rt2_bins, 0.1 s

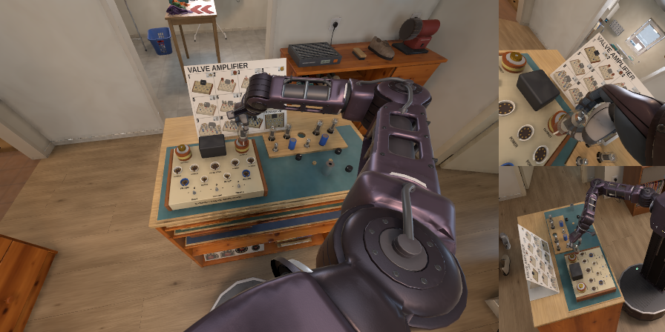R 521 -299 199, 0 -1 -100, 98 -18 0, 27, tips 13 20 104, 20 59 106, 6 60 105, -9 35 47, -18 35 43. Base. Head -35 53. Camera 112 -46 613, 50 -34 -80, -57 -82 0

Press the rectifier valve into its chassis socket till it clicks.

0 129 147 129 128 128 133 215 128 128 128 128 128 128 128 128 128 128 128 128 128 128 128 128 128 128 128 128
